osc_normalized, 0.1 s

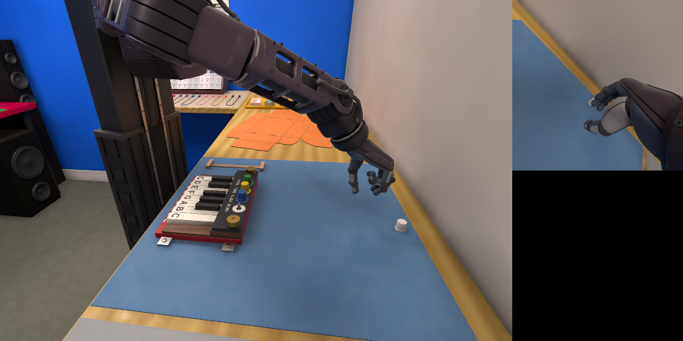R 578 -125 89, -1 1 -100, 92 38 -1, 26, tips 13 21 105, 20 59 106, 6 59 105, -9 34 56, -18 33 50. Base. Camera 565 -639 374, -35 82 -46, 92 39 -2

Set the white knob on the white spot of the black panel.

[0.129, 0.023, -0.044, -0.004, 0.004, -0.056, 0.37, 0.000, 0.000, 0.000, 0.000, 0.000, 0.000, 0.000, 0.000, 0.000, 0.000, 0.000, 0.000, 0.000, 0.000, 0.000, 0.000, 0.000, 0.000]
